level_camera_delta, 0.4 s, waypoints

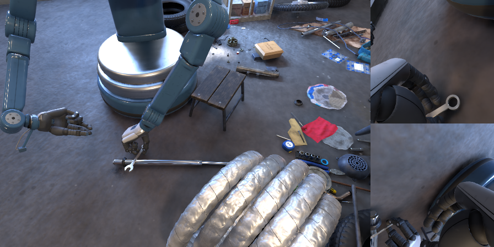R -480 815 645, 96 26 -11, -6 56 82, 25, tips 21 43 176, 34 89 178, 9 90 178, -14 57 94, -30 55 84. L -260 976 641, 4 96 -27, 96 -11 -24, 22, tips 22 -44 177, 33 -87 178, 9 -88 178, -14 -57 94, -30 -56 85. Camera 1002, -2 77 64, 100 3 0

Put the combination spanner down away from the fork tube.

R500500500500500500501t500500500i499500500r500500500l500500500 L501500499500502499478t499491500i500508501m500509500r500500500l500500500
